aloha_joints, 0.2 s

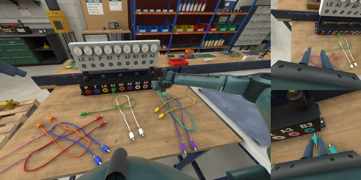R joints 88 48 -101 97 53 -56 63, 603 -244 44, 60 -2 -80, -1 -100 1, 18. L joints 142 78 -113 109 100 -80 17, 458 364 301, 54 -15 -83, -26 -97 1, 32. Torso joints 336. Base. Camera 114 -13 455, 77 -11 -63, -15 -99 0
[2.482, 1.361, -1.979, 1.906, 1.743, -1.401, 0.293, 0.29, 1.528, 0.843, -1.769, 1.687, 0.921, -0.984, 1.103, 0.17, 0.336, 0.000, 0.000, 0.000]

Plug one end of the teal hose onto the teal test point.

[2.482, 1.361, -1.979, 1.906, 1.743, -1.401, 0.293, 0.29, 1.528, 0.826, -1.765, 1.677, 0.922, -0.991, 1.108, 0.00, 0.336, 0.000, 0.000, 0.000]
